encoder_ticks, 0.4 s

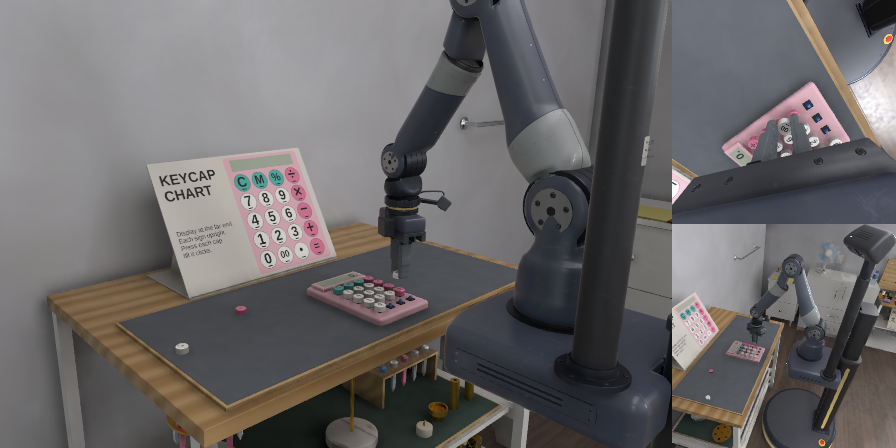R joints 3 35 110 -1 35 108, 411 -20 76, 0 -1 -100, -94 35 0, 20. Torso joints 520. Base. Camera -334 840 474, 71 -65 -26, -67 -74 1
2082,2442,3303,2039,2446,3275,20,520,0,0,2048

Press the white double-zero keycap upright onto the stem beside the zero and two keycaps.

1959,2412,3381,2049,2398,3647,0,520,0,0,2048
